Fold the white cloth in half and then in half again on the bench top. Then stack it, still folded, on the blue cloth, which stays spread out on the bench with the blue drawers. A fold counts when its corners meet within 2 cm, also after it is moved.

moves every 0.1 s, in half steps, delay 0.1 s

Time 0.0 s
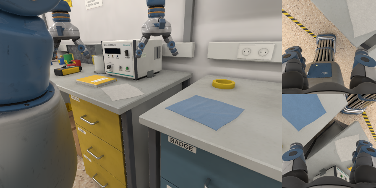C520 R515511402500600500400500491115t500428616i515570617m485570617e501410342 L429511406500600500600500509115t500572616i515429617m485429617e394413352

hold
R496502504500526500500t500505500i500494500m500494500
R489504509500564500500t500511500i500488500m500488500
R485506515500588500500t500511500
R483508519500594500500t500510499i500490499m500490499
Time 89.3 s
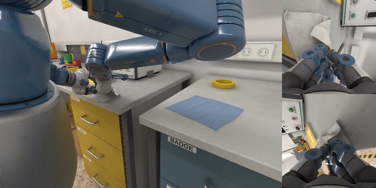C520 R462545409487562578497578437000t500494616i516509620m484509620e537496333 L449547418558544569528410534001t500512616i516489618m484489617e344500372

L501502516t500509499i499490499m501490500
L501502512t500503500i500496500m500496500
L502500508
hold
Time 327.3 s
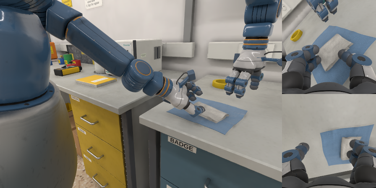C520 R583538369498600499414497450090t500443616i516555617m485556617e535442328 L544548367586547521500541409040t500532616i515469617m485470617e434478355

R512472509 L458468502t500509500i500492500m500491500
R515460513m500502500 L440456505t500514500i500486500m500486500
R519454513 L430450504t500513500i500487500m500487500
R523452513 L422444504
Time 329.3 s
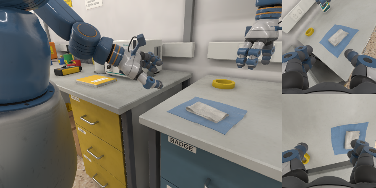C520 R592518376498600499414497450095t500440616i516558617m485557617e534443332 L510525369586547521500541409069t500547616i515455617m485455617e406449371

done
